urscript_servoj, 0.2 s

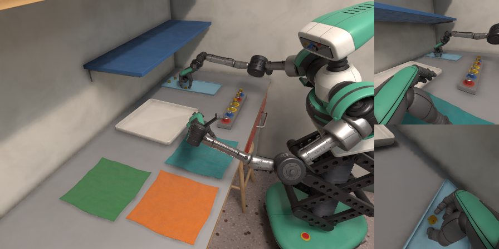R joints 78 41 -25 34 45 -59 -6, 701 -559 19, 1 1 -100, 96 -29 1, 18, tips 15 23 124, 15 70 126, 7 43 74, -10 40 66, -21 39 60. L joints 65 17 -23 68 96 -88 -27, 581 34 115, -40 -54 -74, -45 82 -35, 96, tips 15 12 123, 21 -106 124, 4 -106 125, -12 -107 122, -28 -104 102. Torso joints 152. Base. Camera 606 964 760, 5 -83 -56, -100 -3 -5
servoj([1.3641, 0.7199, -0.4435, 0.5851, 0.7828, -1.0216, -0.1068]) # right
rq_move(206) # right
set_thumb([0.015, 0.023, 0.124]) # right
set_index([0.015, 0.070, 0.126]) # right
set_middle([0.007, 0.043, 0.074]) # right
set_ring([-0.010, 0.040, 0.066]) # right
set_little([-0.021, 0.039, 0.060]) # right
servoj([1.1318, 0.2963, -0.4092, 1.1892, 1.6688, -1.5279, -0.4786]) # left
rq_move(0) # left
set_thumb([0.015, 0.012, 0.123]) # left
set_index([0.021, -0.106, 0.124]) # left
set_middle([0.004, -0.106, 0.125]) # left
set_ring([-0.012, -0.107, 0.122]) # left
set_little([-0.028, -0.104, 0.102]) # left
set_torso([0.152])
set_base([0.000, 0.000, 0.0000])

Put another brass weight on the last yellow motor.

servoj([1.3659, 0.7182, -0.4441, 0.5799, 0.7828, -1.0209, -0.1090]) # right
rq_move(224) # right
set_thumb([0.015, 0.027, 0.124]) # right
set_index([0.016, 0.064, 0.126]) # right
set_middle([0.007, 0.044, 0.073]) # right
set_little([-0.021, 0.039, 0.059]) # right
servoj([1.1327, 0.2958, -0.4095, 1.1878, 1.6687, -1.5282, -0.4785]) # left
set_base([0.000, 0.000, 0.0002])
